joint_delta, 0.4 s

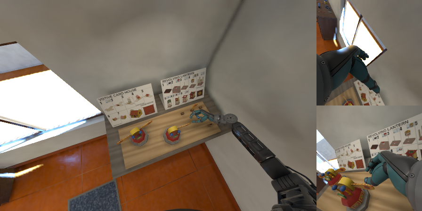R joints -8 50 -14 86 124 -48 -28, 437 -292 210, -14 83 -54, 98 18 2, 19, tips 15 30 124, 24 64 125, 6 64 125, -10 40 66. L joints 31 109 17 135 -90 89 -32, 406 345 780, 77 -34 -54, -20 -93 31, 96, tips 15 12 123, 21 -106 124, 4 -106 125, -13 -107 122. Torso joints 564. Base. Head -9 63. Camera 222 -10 928, 45 -7 -89, -15 -99 0

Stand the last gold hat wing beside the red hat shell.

R661514446382410456526499t500500500i500500500m500500500r500500500 L500501500500500500500500 B500500500 E500500
